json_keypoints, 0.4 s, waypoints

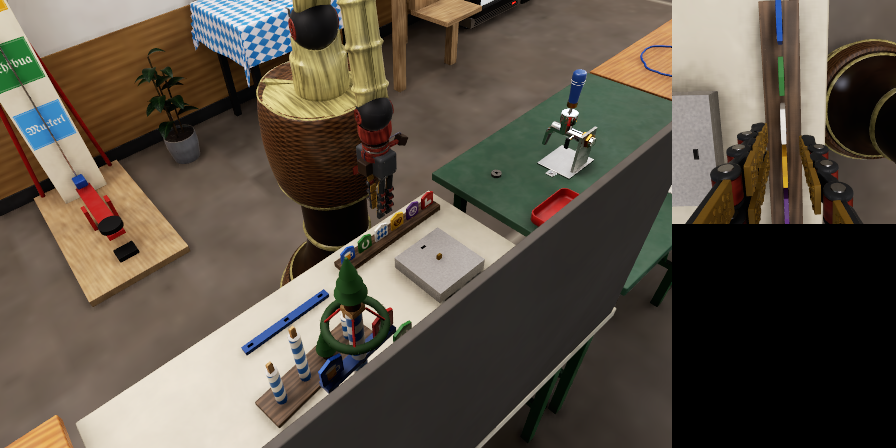R 389 -81 142, -1 0 -100, -100 -10 1, 28. Base. Camera 1168 -638 1012, -63 34 -69, 56 82 -10
{"arm": {"points": [389.6, -81.2, 261.8, 412.3, -79.1, 141.6, 365.0, -83.7, 142.0]}, "base": [0.0, 0.0, 0.000]}

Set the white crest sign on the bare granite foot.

{"arm": {"points": [389.5, -79.2, 176.1, 412.2, -77.0, 55.9, 364.9, -81.6, 56.3]}}
